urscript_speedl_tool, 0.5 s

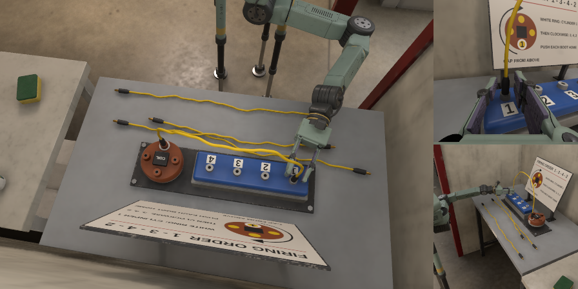R 202 794 237, -42 11 -90, -91 -3 42, 33. Base. Camera 922, -2 93 38, 100 2 0

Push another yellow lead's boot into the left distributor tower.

speedl(in_tool([0.031, 0.067, -0.063, 0.06, -0.15, -0.19]), a=5)
rq_move(185)
set_base([0.000, 0.000, 0.000])
